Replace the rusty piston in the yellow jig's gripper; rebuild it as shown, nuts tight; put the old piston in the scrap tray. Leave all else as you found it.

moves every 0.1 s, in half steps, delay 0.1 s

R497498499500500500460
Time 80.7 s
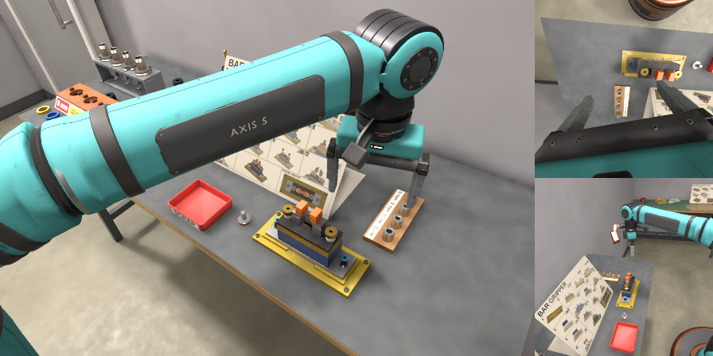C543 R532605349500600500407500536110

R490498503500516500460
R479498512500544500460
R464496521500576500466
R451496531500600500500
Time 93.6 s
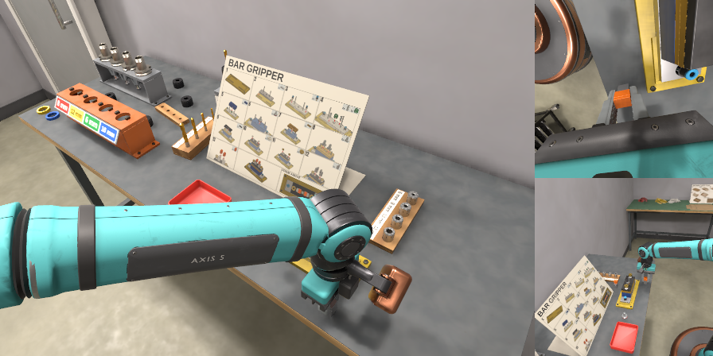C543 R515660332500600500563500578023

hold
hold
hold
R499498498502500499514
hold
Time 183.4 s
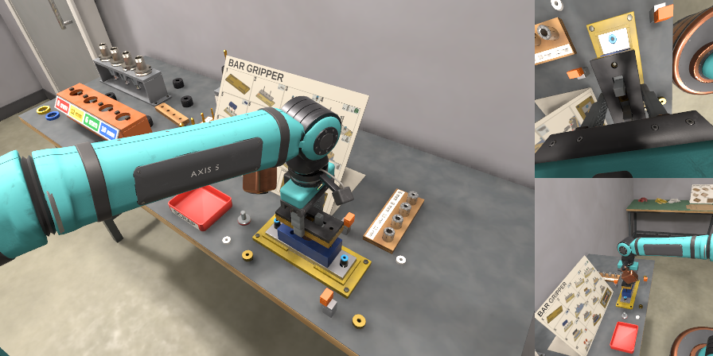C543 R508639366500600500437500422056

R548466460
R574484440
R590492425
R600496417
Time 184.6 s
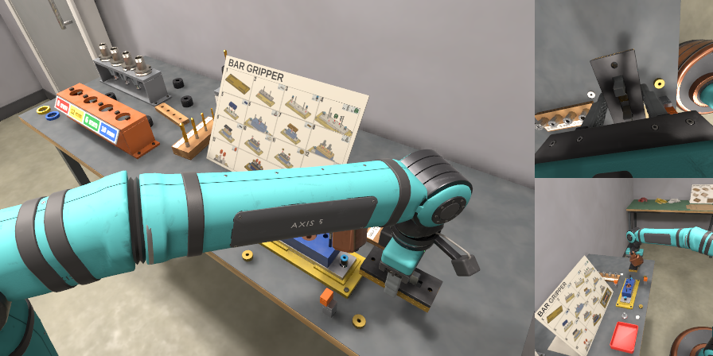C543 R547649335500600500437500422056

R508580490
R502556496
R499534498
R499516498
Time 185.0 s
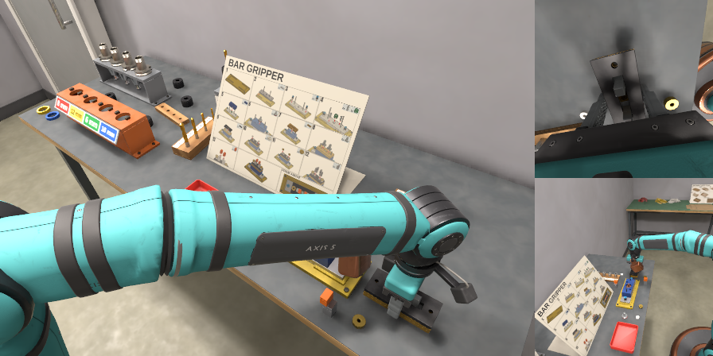C543 R549663333500600500437500422056

hold
hold
hold
R497498499500500500516
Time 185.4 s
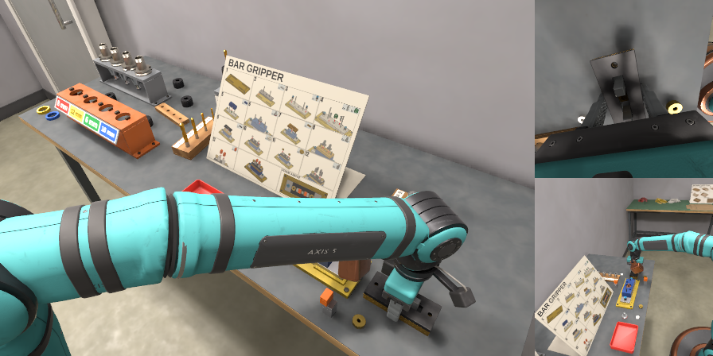C543 R549665333500600500438500422056

hold
hold
hold
hold
hold
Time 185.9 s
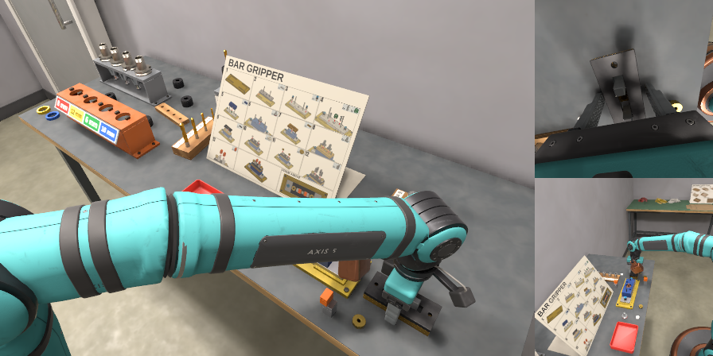C543 R549665333500600500438500422072

R497482499
R497466499
R497446499
R497432499
R494418501
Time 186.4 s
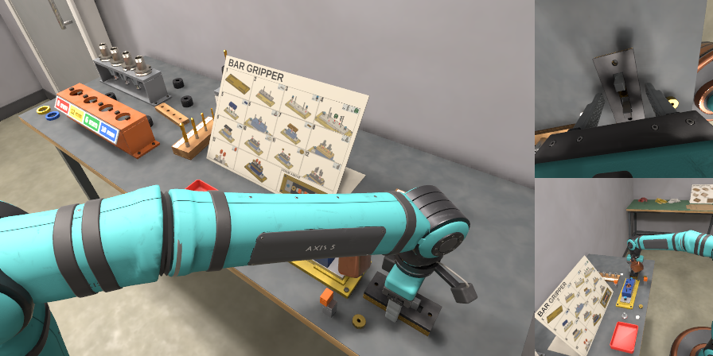C543 R549661333500600500438500422072

R486412508
R463416527
R437432547500500500460
R413456566500500500460
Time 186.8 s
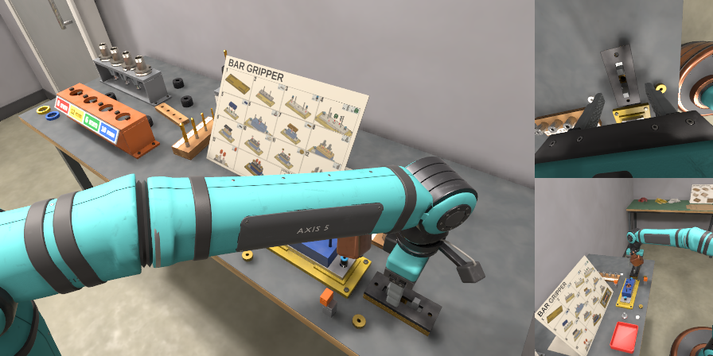C543 R547647335500600500437500422072

R402478577500500500460
R396490580
R395496581
R395498581
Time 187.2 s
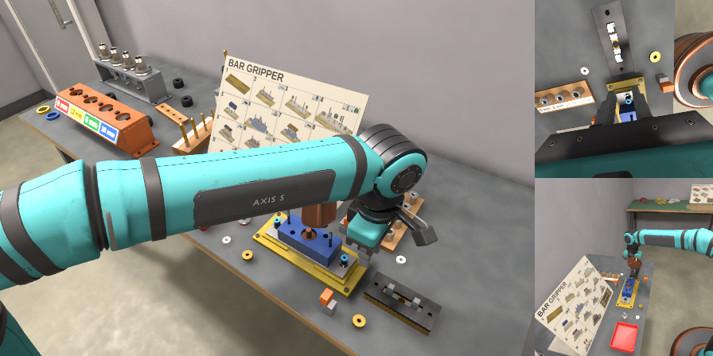C543 R532642347501600500437500422028

R397498578
R407498571
R421502559
R444518543
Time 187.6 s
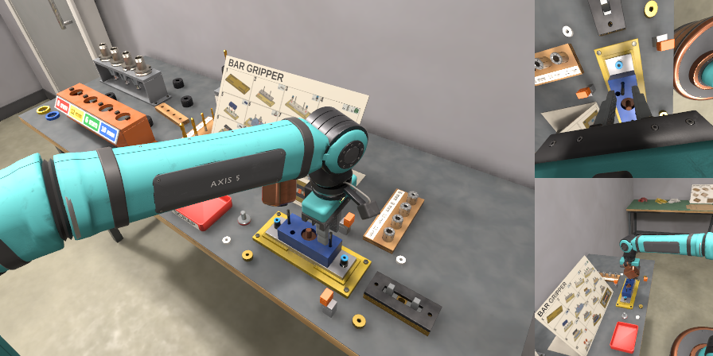C543 R516642360501600499437500422028

R466534525
R484538512
R492530502
R496518500
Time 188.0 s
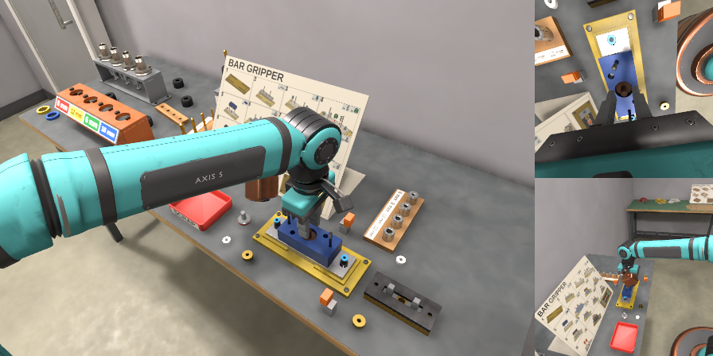C543 R509647366500600500437500422028

hold
hold
hold
R499498498500500500472
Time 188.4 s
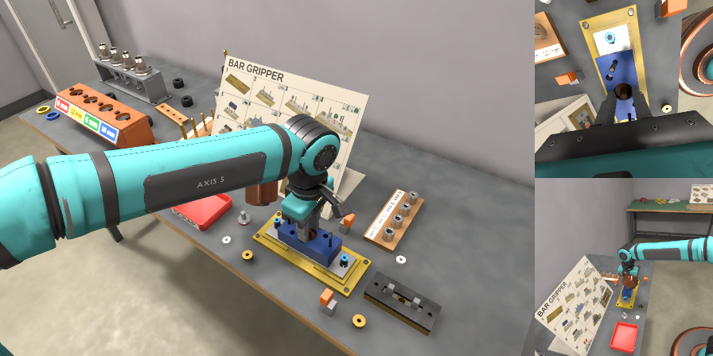C543 R508649366500600500438500422028

hold
hold
hold
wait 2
R497482499
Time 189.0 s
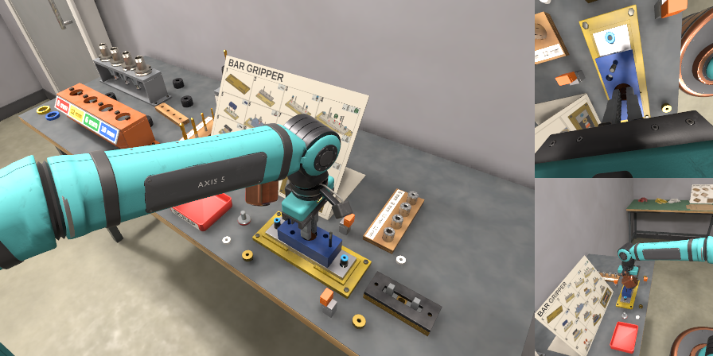C543 R508649366500600500437500422011

R497464499
R494434501
R484414505
R460406519
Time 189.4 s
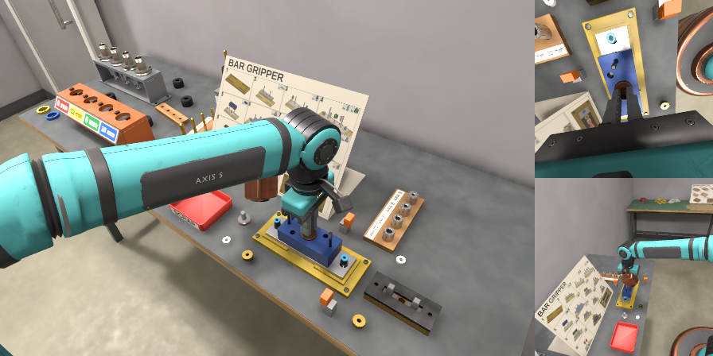C543 R508645366500600500438500422011

R434410534
R409436550
R392462557
R382484563
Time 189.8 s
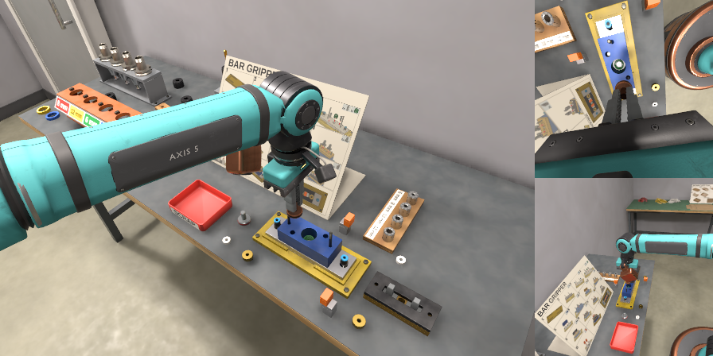C543 R500630371500600500437500422011

R378494565
R377498566
R377498566
R378498565
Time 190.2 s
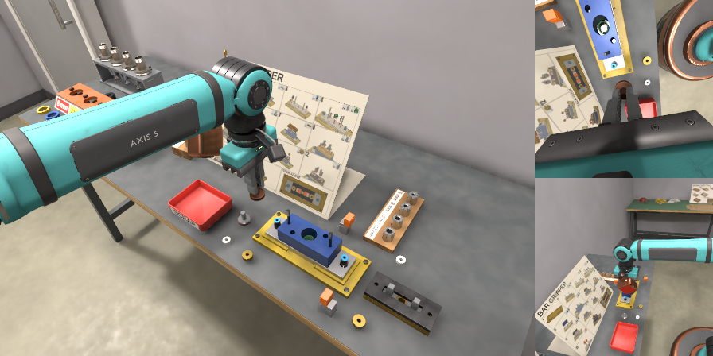C543 R480629382501600499437500422011

R378500565
R378506565
R382520563
R396544555
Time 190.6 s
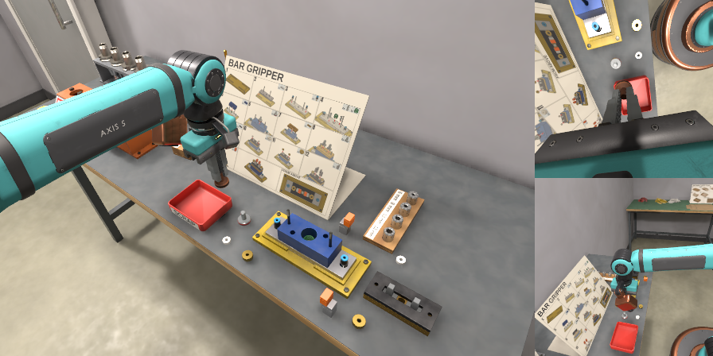C543 R460629393501600499437500422011

R414568547
R440580531
R465578519
R484562507
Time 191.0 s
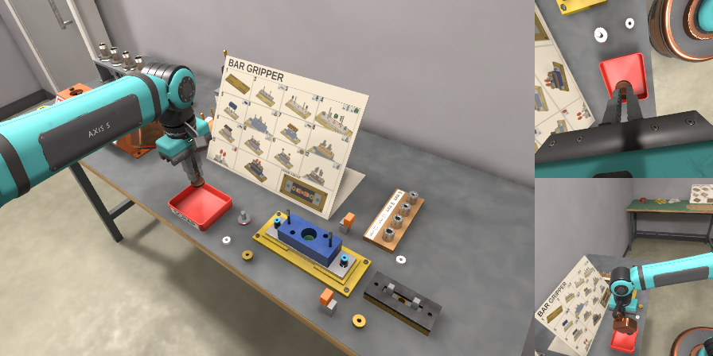C543 R445638402501600499437500422011

R494542501
R497522499
hold
hold
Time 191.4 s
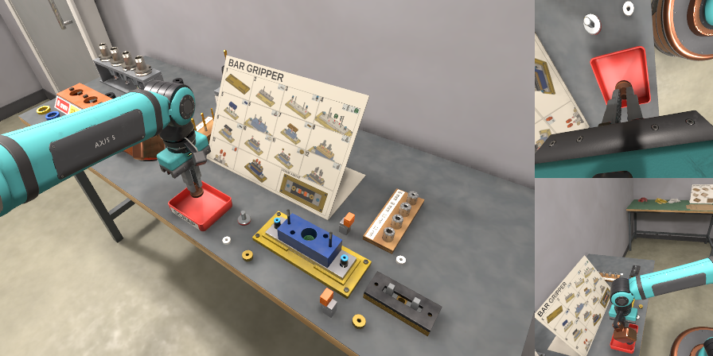C543 R442647403500600500437500422011

hold
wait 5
R502514499
R502530499
R502550499
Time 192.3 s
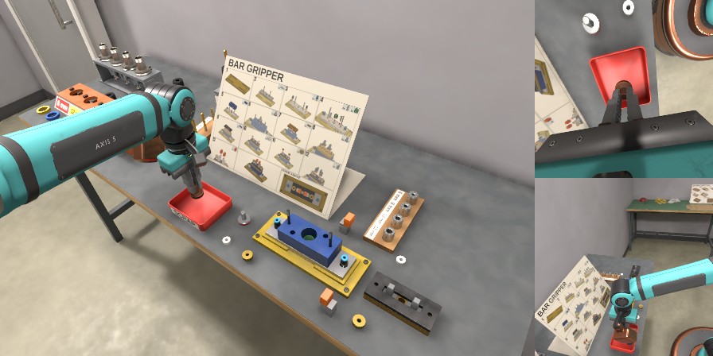C543 R442648403500600500438500422011

R501558497
R501550497
R499536498
R499518498
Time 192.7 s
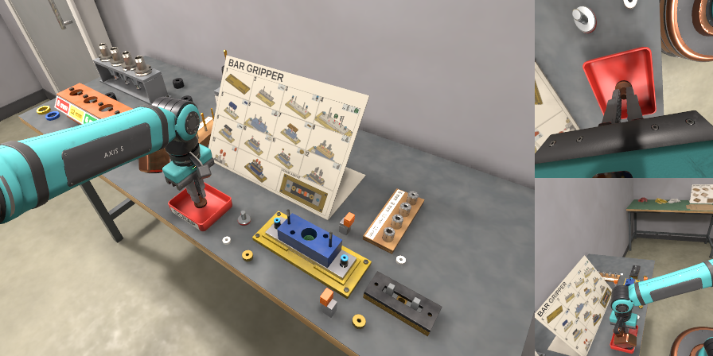C543 R443657403500600500437500422011

hold
hold
hold
R499498498500500500517
hold
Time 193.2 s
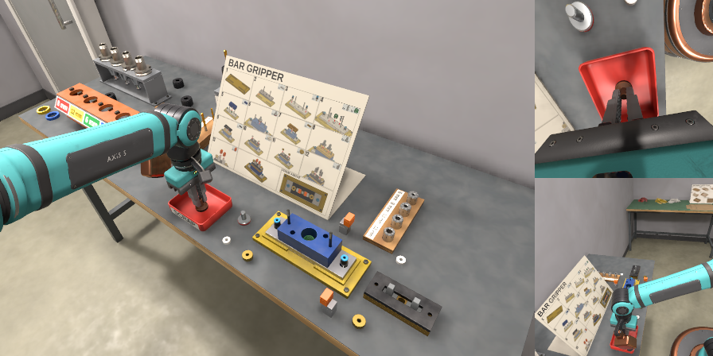C543 R443660403500600500437500422011

hold
hold
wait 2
R500482500
R502466499
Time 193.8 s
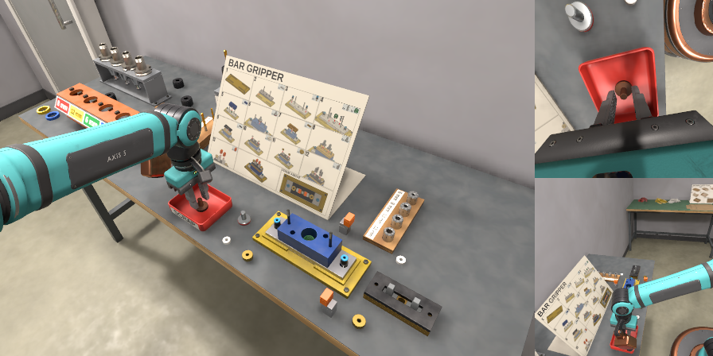C543 R443660403500600500437500422028

R512446493
R527438484
R560448471
R589468458
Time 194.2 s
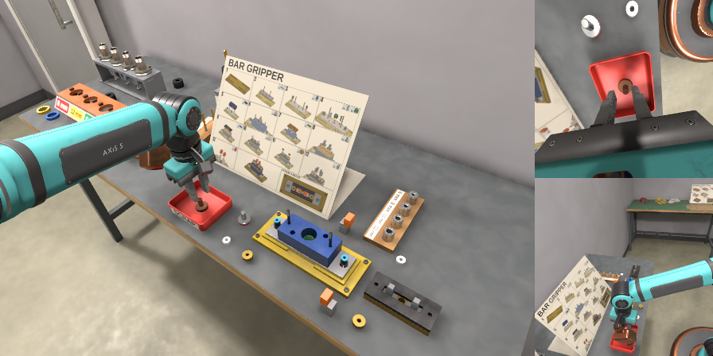C543 R446651402500600500438500422028

R608488450500498500500
R611498448
R596508454
R576520464
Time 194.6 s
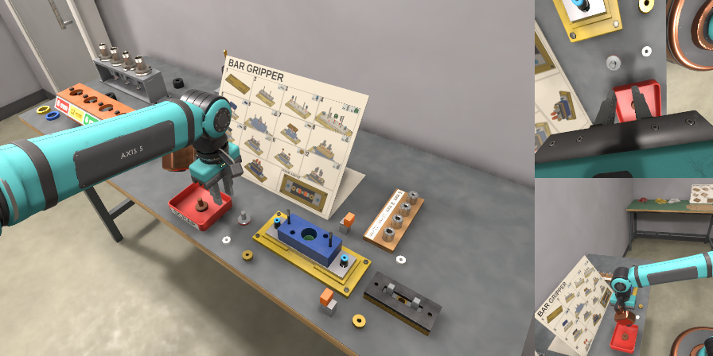C543 R463649394499600500438500421028

R547526477
R524524486
R508516493
hold
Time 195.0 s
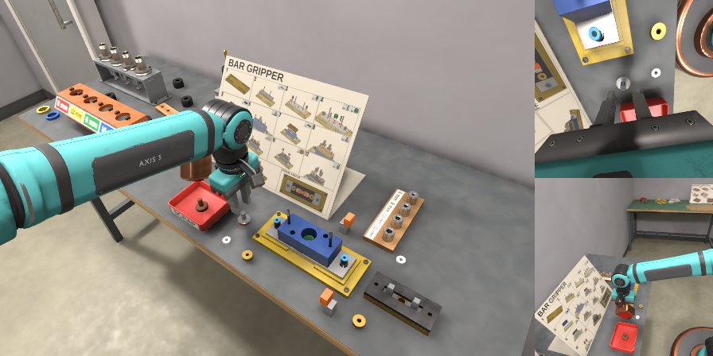C543 R471653390500600500438500421028

hold
hold
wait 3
R498506501
R498514504
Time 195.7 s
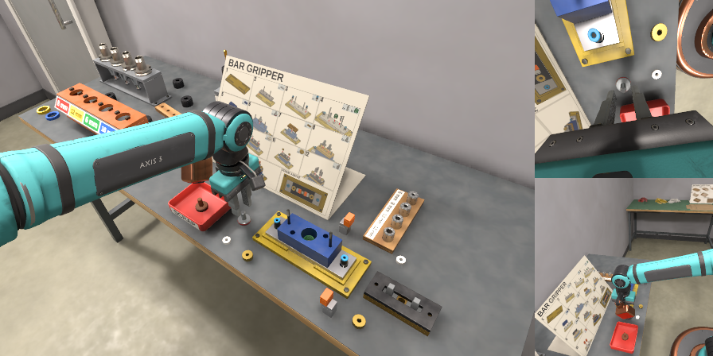C543 R471654390500600500438500421028

R498526504
R498530501
R497528499
R499520498
